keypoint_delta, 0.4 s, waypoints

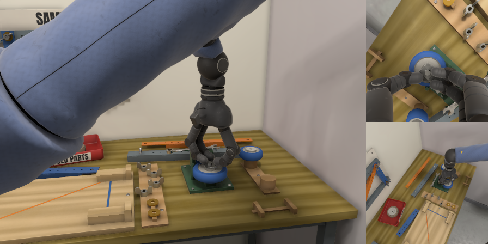R 72 365 788, 0 100 -1, -74 1 68, 15, tips 0 -20 158, 15 18 160, -15 17 160. Base. Camera 434, -1 30 95, 100 2 0

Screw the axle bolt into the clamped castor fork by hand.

R494500501504501527495500476t500501500i500500500m500500500 B500500500
